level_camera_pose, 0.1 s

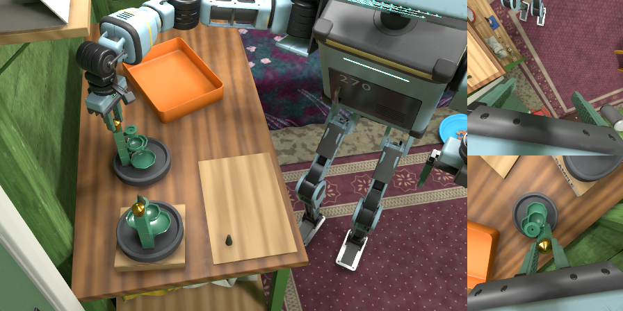R -314 880 837, 0 100 -1, -40 -1 -92, 27. L 438 756 522, 0 100 0, 85 0 -52, 110. Base. Camera 1880, 0 77 63, 100 0 0
R421720459500600499460499408027 L610689381500600500585500448110 B500500500

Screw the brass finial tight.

R421720460500600500421500438018 L609689381
